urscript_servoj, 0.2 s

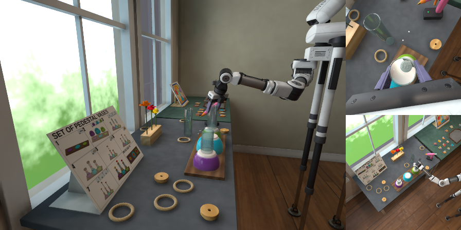R joints -83 79 70 68 -92 -89 -127, 715 441 978, 35 -25 -91, -59 -81 -1, 55. Torso joints 680. Base. Camera 411 1588 1255, 43 -87 -26, -90 -44 0
servoj([-1.4499, 1.3762, 1.2136, 1.1932, -1.6013, -1.5544, -2.2235])
rq_move(128)
set_torso([0.680])
set_base([0.000, 0.000, 0.0000])

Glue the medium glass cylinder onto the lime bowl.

servoj([-1.4507, 1.3735, 1.2135, 1.1946, -1.5992, -1.5527, -2.2234])
rq_move(151)
set_base([0.000, 0.000, -0.0001])
